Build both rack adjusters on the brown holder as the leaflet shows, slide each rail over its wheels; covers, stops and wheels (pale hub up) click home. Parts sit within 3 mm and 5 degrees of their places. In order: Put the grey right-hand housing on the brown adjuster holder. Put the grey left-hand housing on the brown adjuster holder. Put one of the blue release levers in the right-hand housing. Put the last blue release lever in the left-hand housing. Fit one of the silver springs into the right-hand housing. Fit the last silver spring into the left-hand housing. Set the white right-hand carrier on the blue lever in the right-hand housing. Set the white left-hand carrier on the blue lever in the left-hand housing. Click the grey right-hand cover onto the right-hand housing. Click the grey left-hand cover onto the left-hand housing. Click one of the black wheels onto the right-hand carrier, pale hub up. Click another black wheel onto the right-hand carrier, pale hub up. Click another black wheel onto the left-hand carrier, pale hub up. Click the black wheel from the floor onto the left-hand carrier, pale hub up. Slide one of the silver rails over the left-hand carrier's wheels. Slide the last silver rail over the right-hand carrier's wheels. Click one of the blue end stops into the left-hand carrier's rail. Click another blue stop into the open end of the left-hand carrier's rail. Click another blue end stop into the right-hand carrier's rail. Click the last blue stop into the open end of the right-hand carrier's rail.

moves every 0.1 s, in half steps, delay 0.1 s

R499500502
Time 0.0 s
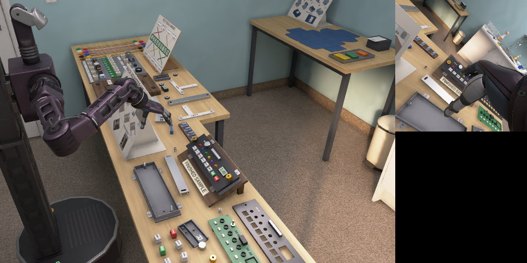C533 R459672525500600500590500543081t513490603i518589604m503590605r489590602l476588586e397646464

hold
Ri501500500r500491501l500498501
Rm501500500r500464495l502480506
Ri502500500m502500500r502447472l505455497
Rr502458456l506449473
Rr502482464l503470461
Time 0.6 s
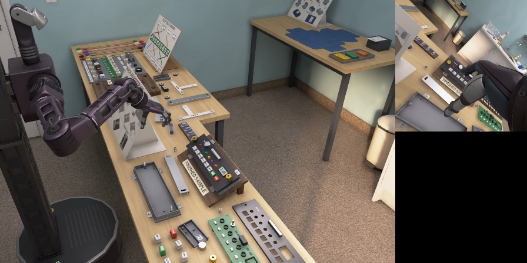C533 R459672525500600500590500543081t513490603i519589604m505590605r490541585l480552588e397646464

Rl502491469
Rl500500489
Rt500501500i500499500m500499500r500501496l500500496
R507508496t500505501i500493501m500495500
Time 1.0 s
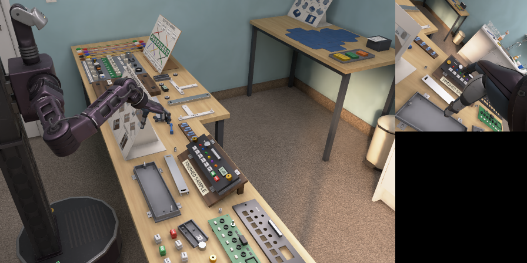C533 R459672525500600500590500543081t513489603i520589604m505590605r491533559l482532552e397646464

R518522489t500505501
R532538481t500506501m500495500r500500499
R544554473500498500500t500506501i500498500m500498500
R555566466t500516501i500493501m500493500r500500498l501501498
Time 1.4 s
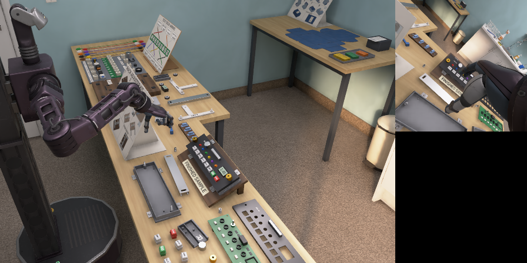C533 R462676523500600500590500543076t513495604i520582605m505585605r491534556l482533550e397647464

R560572462499498498500t500505501i500497500m500497500r500500499l501500499
R562572462t500496499i500502500m500499500r500500501
R560572462m500502500l500500501
R553564467499498498500r500500501
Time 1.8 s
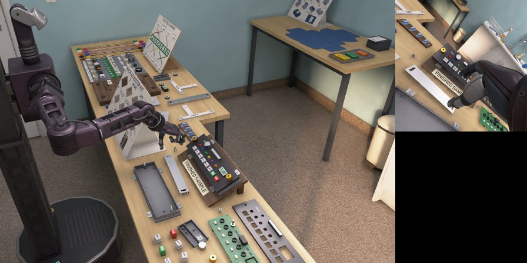C533 R476693514499600500589500545067t513501605i520580606m505581605r492534555l482533549e401645467

R544552471
R533540478
R525530485
R514518492
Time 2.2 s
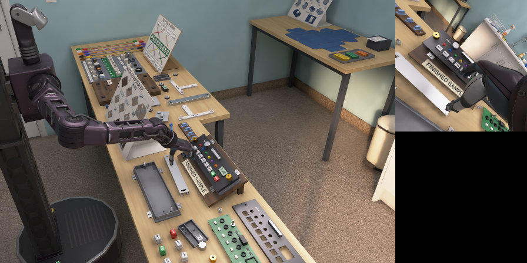C533 R484703508500600500589500546072t513497604i520582606m505582605r492534556l482533550e405643470

R506506498
hold
Re504480507
hold
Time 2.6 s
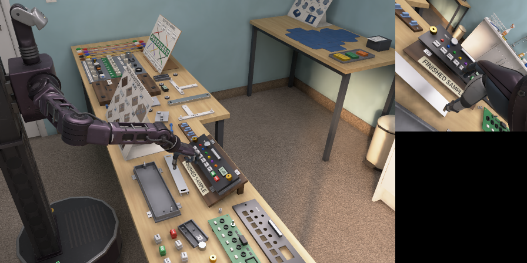C533 R487705507500600500589500546072t513497604i520582606m505582605r492534556l482533550e407642471

hold
hold
hold
R498498501
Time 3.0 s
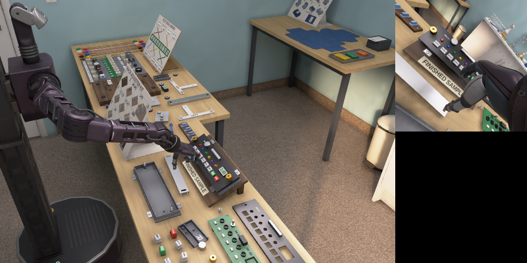C533 R487705507500600500589500546072t513497604i520582606m505582605r492534556l482533550e408640472

B500499498
B502492489
B506479473
B509466456
B511457443
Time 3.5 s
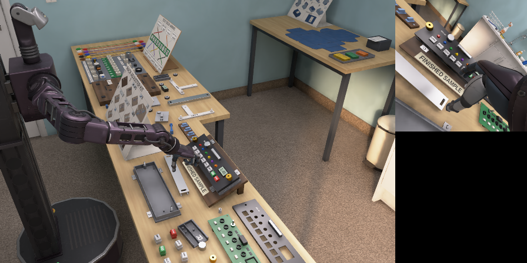C533 R487704495501600500591500541072t513497604i520582606m505582605r492534556l482533550e406640460

B512452437
B512452438
B511457445
B508468457
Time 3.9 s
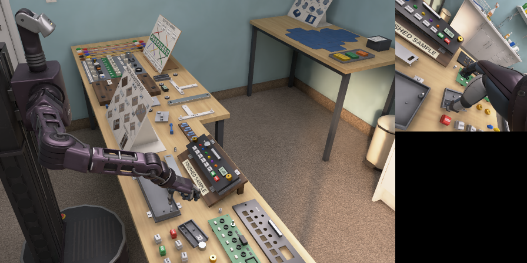C533 R486705454500600500597500526072t513497604i520582606m505582605r492534556l482533550e401640437

B505481474
hold
hold
hold
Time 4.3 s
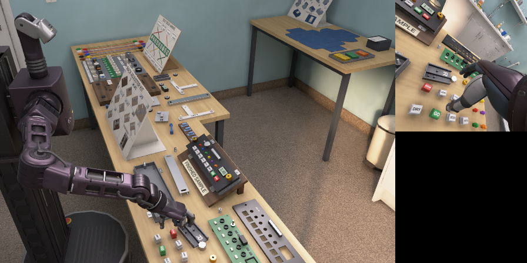C533 R482705434500600500599500517072t513497604i520582606m505582605r492534556l482533550e396640424

hold
hold
hold
hold
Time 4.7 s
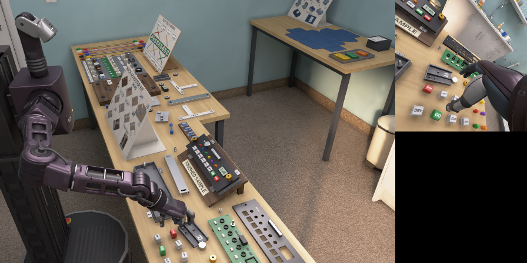C533 R482705434500600500598500517072t513497604i520582606m505582605r492534556l482533550e396640424

hold
R499490502e500492500
R499476502e500478500
R499460502e500464500
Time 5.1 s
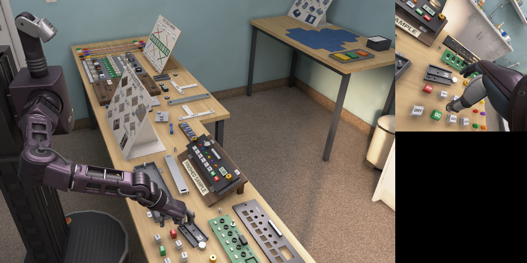C533 R482704434500600500598500517072t513497604i520582606m505582605r492534556l482533550e396638424

R499454502e500458500
R499460502e502458499
R499476502e502470501
Re500490500
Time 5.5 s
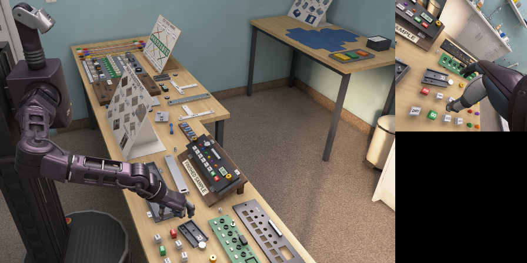C533 R482696434500600500598500517072t513497604i520582606m505582605r492534556l482533550e396631424

hold
hold
hold
hold
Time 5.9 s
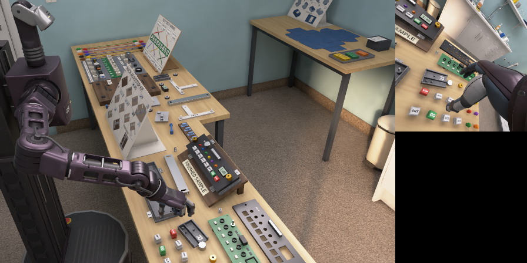C533 R482695434500600500598500517072t513497604i520582606m505582605r492534556l482533550e396630424

R498496499
R495494489498502499500
R492492477
R488492466496504499500
R485492454494506500500
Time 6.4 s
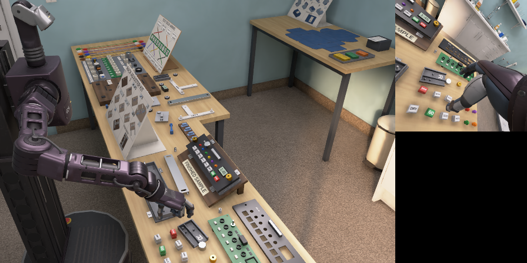C533 R481694431501600499599499516072t513497604i520582606m505582605r492534556l482533550e394631423

R479494448493506498500e473514493
R474496445495506497500
R472502445496506499500
R472512452e476532494
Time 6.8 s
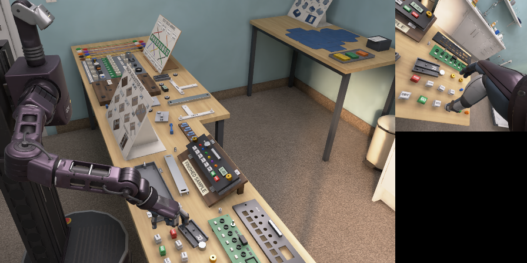C533 R478693421502600495599499512072t513497604i520582606m505582605r492534556l482533550e389634422

R475520461499502502500
R478530475501500504500
R485536490504496505500
R494542508505492505500
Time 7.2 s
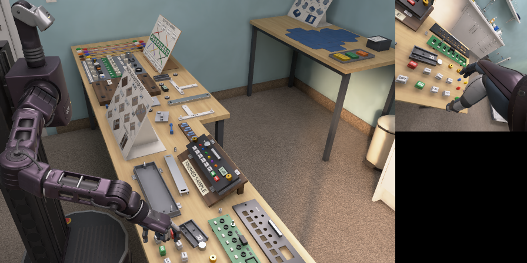C533 R472699412500600495599501511072t513497604i520582606m505582605r492534556l482533550e386638421

R507544525507488502500
R518542541507484502500e569454522
R528536556507480502500
R540526568504476501500
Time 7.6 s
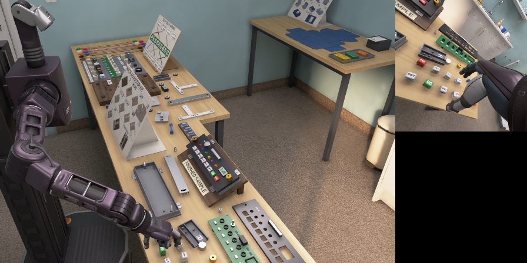C533 R474708417498600500598502521072t513497604i520582606m505582605r492534556l482533550e398631425

R544518577504474501500e569496533
R547506578504474499500
R547494578501474498500
R546486574501474496500
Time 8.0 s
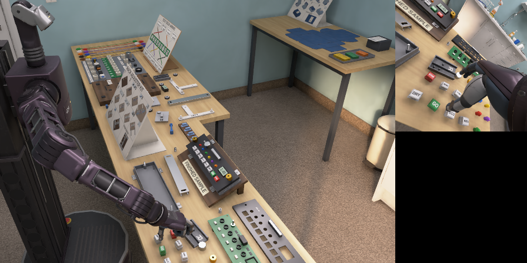C533 R484711433497600502592502539072t513497604i520582606m505582605r492534556l482533550e412629433

R539484566499476496500
R534482555499480496500
R527482544499484498500
R519486532499488498500
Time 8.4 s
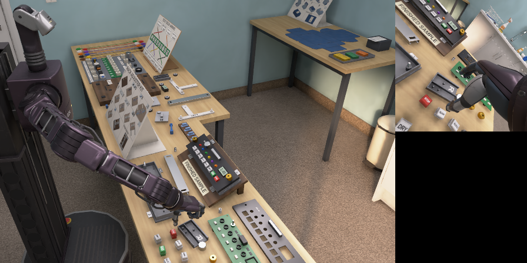C533 R492709445499600501584500554072t513497604i520582606m505582605r492534556l482533550e418630438

R512488520
hold
hold
R497500503498498501500
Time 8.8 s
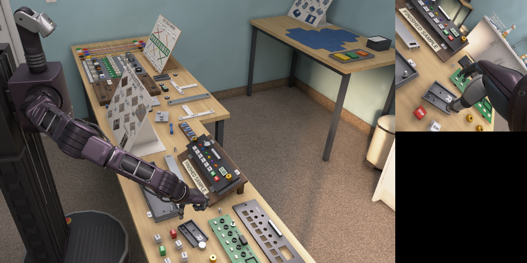C533 R495707449500600501582500557072t513497604i520582606m505582605r492534556l482533550e420630439

hold
R499498502500500500500
hold
hold
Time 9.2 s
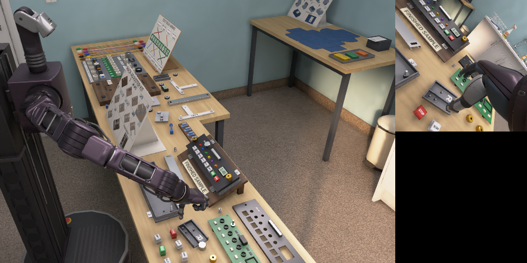C533 R494707449500600500582500558072t513497604i520582606m505582605r492534556l482533550e420630439

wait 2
R497498503
hold
R497498503
hold
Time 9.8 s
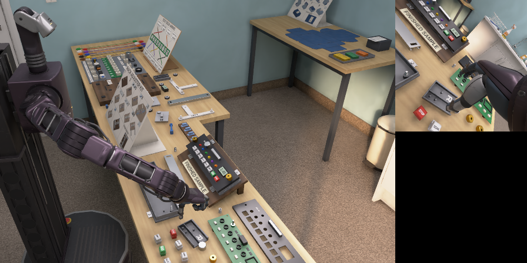C533 R494707449500600500582500557072t513497604i520582606m505582605r492534556l482533550e420630439

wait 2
R497504503e498508499
R497516503e498520499
R498524501e498528499
R500518500
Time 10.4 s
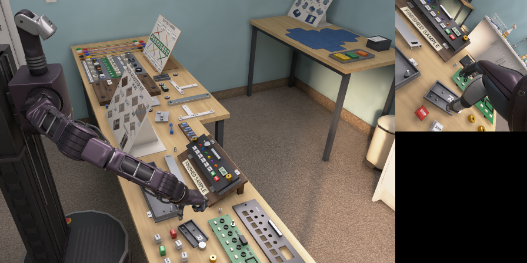C533 R494710449500600500582500557072t513497604i520582606m505582605r492534556l482533550e419633439

R499506502
hold
hold
hold
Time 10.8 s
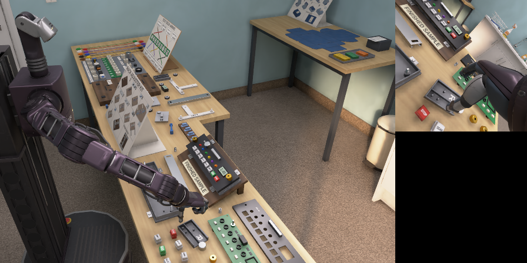C533 R494711449500600500582500557072t513497604i520582606m505582605r492534556l482533550e420634439

R496502501
hold
hold
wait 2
Re498502501
